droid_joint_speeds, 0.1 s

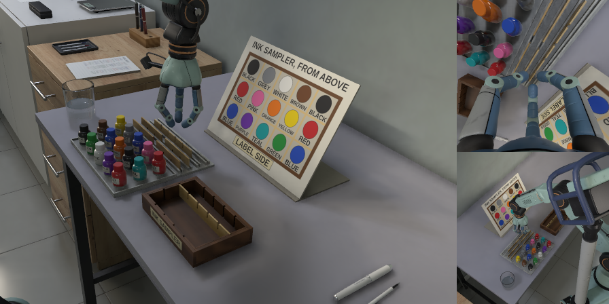R joints -28 45 84 -6 48 2, 477 259 844, -6 -5 -100, 87 49 -8, 18, tips 0 -17 147, 14 9 146, -15 8 146. Torso joints 274. Base. Camera 479 -731 1343, 10 86 -51, 100 -9 4

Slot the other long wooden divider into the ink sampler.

[-0.21, 0.27, -0.29, 0.01, 0.07, 0.20, 0.88, 0.000, 0.000, 0.000, 0.000, 0.000, 0.000, 0.000, 0.000, 0.000, 0.000, 0.000, 0.000, 0.00]
